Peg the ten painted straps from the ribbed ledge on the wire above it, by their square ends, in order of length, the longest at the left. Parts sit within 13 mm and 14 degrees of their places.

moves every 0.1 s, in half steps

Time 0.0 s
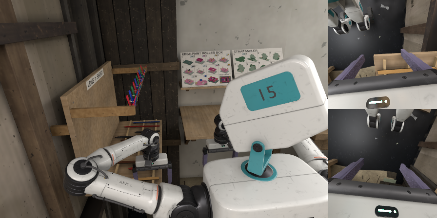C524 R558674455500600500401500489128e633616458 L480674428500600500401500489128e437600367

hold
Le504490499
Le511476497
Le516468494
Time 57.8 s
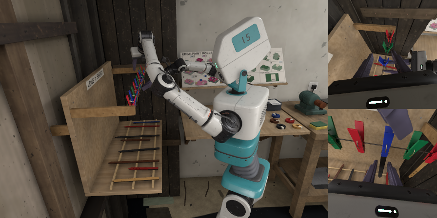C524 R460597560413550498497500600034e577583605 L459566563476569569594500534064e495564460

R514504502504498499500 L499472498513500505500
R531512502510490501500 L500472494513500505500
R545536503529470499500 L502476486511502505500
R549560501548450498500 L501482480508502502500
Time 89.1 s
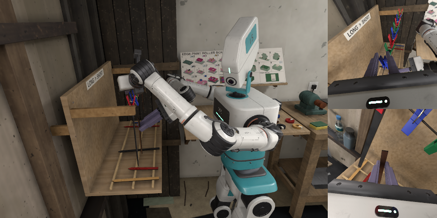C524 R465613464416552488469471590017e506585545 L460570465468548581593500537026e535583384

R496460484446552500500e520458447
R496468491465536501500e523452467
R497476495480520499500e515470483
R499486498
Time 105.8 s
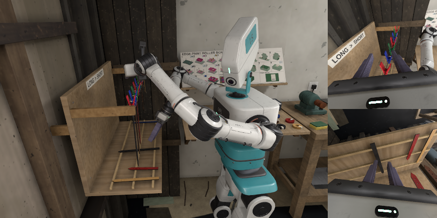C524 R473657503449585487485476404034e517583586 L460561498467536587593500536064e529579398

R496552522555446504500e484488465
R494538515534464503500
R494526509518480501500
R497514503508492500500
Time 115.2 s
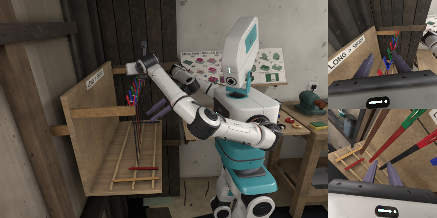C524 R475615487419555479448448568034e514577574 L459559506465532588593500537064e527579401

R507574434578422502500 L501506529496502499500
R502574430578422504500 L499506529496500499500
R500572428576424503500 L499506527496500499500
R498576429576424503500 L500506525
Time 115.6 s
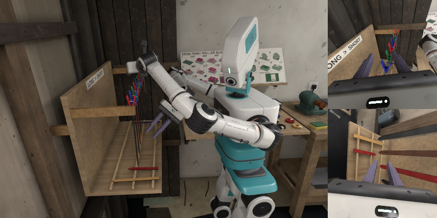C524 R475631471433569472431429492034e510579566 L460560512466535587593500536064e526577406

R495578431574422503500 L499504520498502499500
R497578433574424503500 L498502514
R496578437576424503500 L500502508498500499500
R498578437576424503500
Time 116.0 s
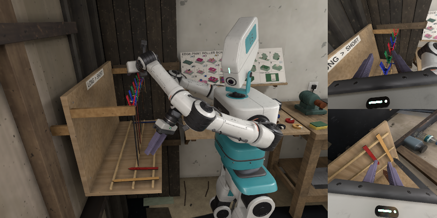C524 R474649457446582481458454422034e508580546 L459561515467537587594500535064e526576410

R497574441574426503500
R497562448564434502500
R497550456551446503500
R495536472534464503500
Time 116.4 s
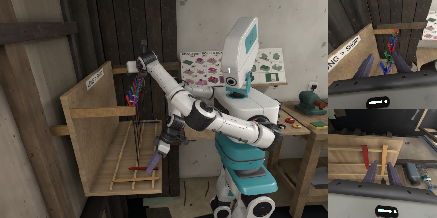C524 R474662446450587496500495400034e509585524 L459561515467537587593500535064e526576410

R494526484518480503500
R495512495506492502500
R499504498
R500500500500500500500
R500500500
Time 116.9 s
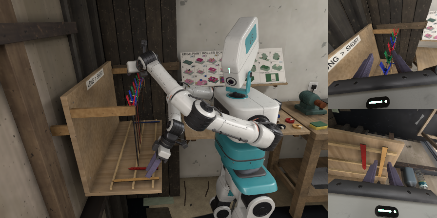C524 R473665444450587497505500400034e510588519 L459561515467537587594500535064e526576410

hold
hold
R496508499 L500506500499500498500
R492516500 L500512500495498497500
R488528499 L500518500489498495500
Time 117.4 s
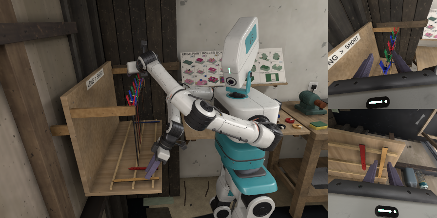C524 R472667444450587498505500400034e510589519 L459563515467540586593500536064e526576410

R486534498 L502524499483498494500
R488528499 L502530499485498494500
R494518498 L500530500490498497500
R498510499 L500524500494498498500
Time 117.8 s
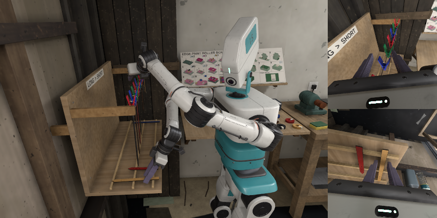C524 R470673444450587497505500400034e510593518 L460569515467548581593500537064e526574412

L500516500
L500508500
hold
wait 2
R500498500500500500466 L498500499500500500460
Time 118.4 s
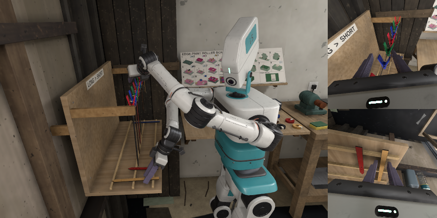C524 R470673444450587497505500400034e510593518 L460571514467549581593500538064e526574412

L496500501500500500460
L496500501500500500460
L496500501
hold
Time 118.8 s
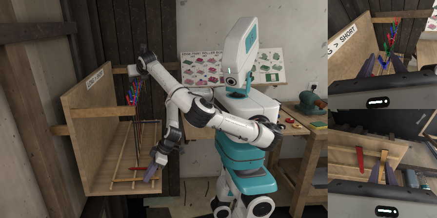C524 R470672444450587497505500400017e510593518 L460570515468549581593500537042e526574413

R500500500 L487504493500498500470
R499488504494504500500
R503470513485514500500 L497504495498500501500
R507456537468534498500
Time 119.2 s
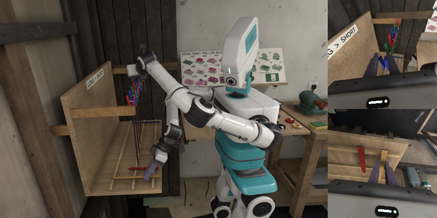C524 R470669446450586495501495400017e509591521 L458570515467548581593499538026e526575413

R513450559447552496500
R515448576435566497500
R517448583429574496500
R515444587427576495500
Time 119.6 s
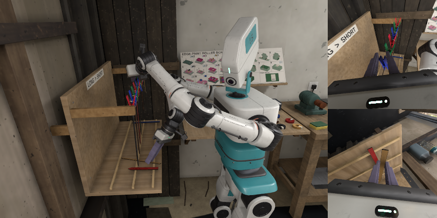C524 R473658461445581480457452423017e506585548 L458570515467548581593499538026e526575413

R512440588425576495500
R506436586425576495500
R500432585427576495500e524514599
R495428581426576497500e526512581
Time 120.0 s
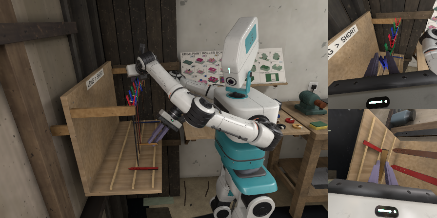C524 R475644480433568471430429494017e510587574 L458570515467548581593499538026e526575413

R487422579426576497500e526512567
R480420575426578497500e520510549
R475418572424578497500e518504534
R468416568426576497500
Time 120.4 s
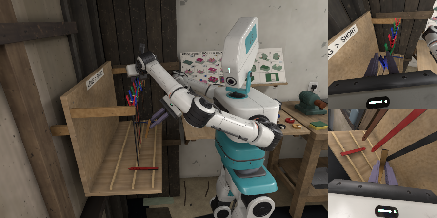C524 R472626497419555478447449568017e515589586 L458570515468548581593499537026e526575413

R463416563428574498500
R465426553436566498500
R471438540449552497500
R479452524467534500500
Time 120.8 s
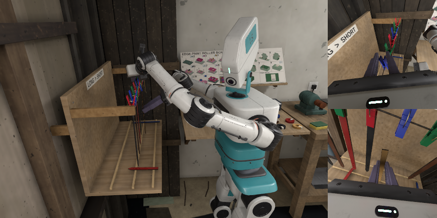C524 R464610509414550494489492599017e516588587 L458570515468548581593499537026e526575413

R487468511484520500500
R495484503494508500500
R498496499498502501500
R500500500
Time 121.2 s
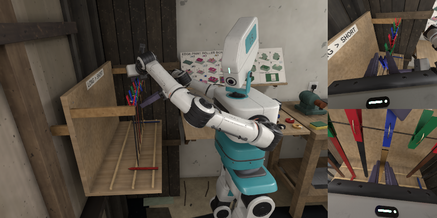C524 R463606511413550498498500600017e516587585 L458570515468548581593499537026e526575413

hold
hold
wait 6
R499492498
R498482499
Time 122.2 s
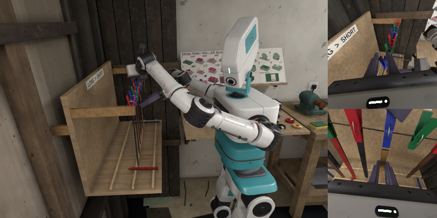C524 R462605511413550498498500600017e516587585 L458570515468548581593499537026e526575413

R498468499
R496462499
R499468498e506480500
R498480499
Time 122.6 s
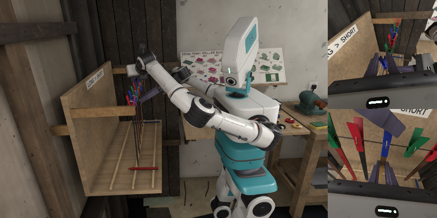C524 R462598511413550498498500600017e516584585 L458570515468548581593499537026e526575413

hold
hold
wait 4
R498498499 L501504496498500501538
L503504497
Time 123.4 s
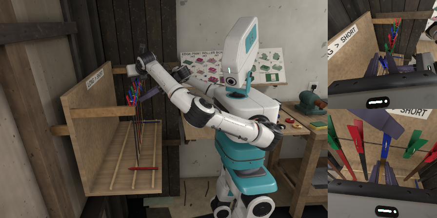C524 R462597511413550498498500600017e517583585 L458570515468548581593499537026e526575413

L505504497
L507504496
hold
R498500499
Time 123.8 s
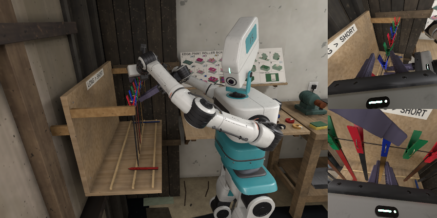C524 R462597511413550498498500600017e517583585 L460570514468549581593500537063e526575412

hold
hold
hold
hold
R498500499501500498517 L499498502
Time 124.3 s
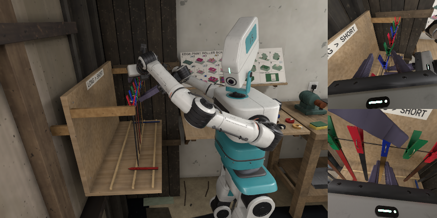C524 R462597511413549498498500600017e517583585 L459570514467549581593500537064e526575412

L499494502504500501500
L500486500508500502500
L499482498509500504500
L498476499509500504500
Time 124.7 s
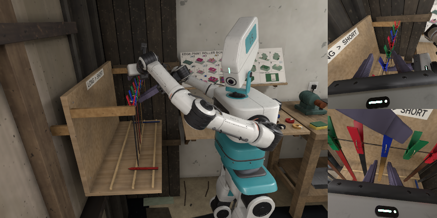C524 R461597511413550498498500600034e517583585 L459567514466544583593500537064e526575411

R504502501 L499474502511500505500
R516506502504496501500 L499474502511500505500
R530512504510488501500 L499474504511498505500
R538530520529470501500 L499476510511498505500
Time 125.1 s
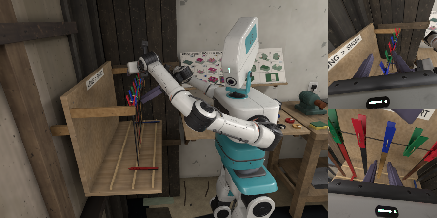C524 R466599511413550495490493599034e518583586 L459561515464535586592500538064e526576409

R538552537548452500500 L502480517510498503500
R528564559560440501500 L500488523506498502500
R518564573566436501500 L499494527504496501500
R510560579564436500500 L499500527500496500500
